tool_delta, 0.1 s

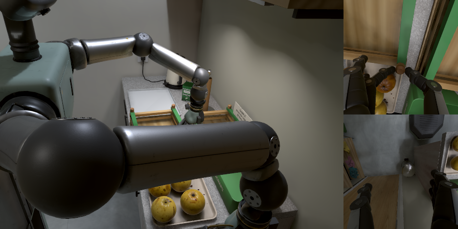R 170 560 309, 0 100 0, -21 0 98, 126, tips 0 -75 145, 23 74 147, 0 74 147, -23 74 147. L 130 743 1014, -6 100 -3, 95 7 29, 20, tips 0 18 145, 23 -79 145, 0 -19 147, -23 -80 145. Base. Camera 863, 3 53 85, 100 -5 0

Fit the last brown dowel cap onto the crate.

R500500500 L500499493500500500501t500503499i500499500m500498499r500500500 B500500500
